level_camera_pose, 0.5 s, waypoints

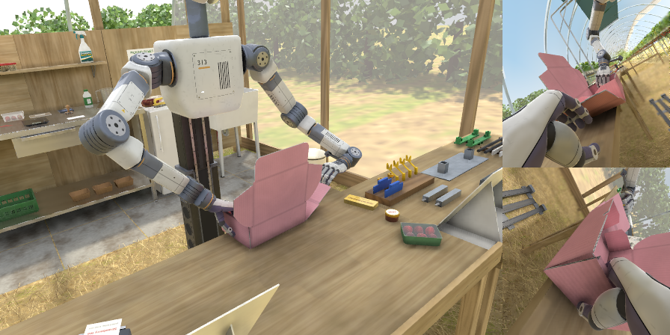R -99 643 1052, 30 91 -29, 77 -4 64, 4, tips 14 38 123, 20 57 124, 4 57 124, -12 58 120, -29 58 109. L 244 624 1347, -55 72 -43, 45 68 57, 31, tips 15 -24 124, 21 -70 126, 4 -70 125, -12 -71 122, -28 -72 109. Base. Camera 669, -2 36 93, 100 7 0
R475661513530591471577496564004t500500500i500500500m500500500r500500500l500500500 L561656587445572457545568557031t500500500i500500500m500500500r500500500l500500500 B500500500

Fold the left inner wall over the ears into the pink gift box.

R475662513529591471577496564000t501521492i500487495m500494498r501495498l501498499 L546640574441566454542574552031i500500499
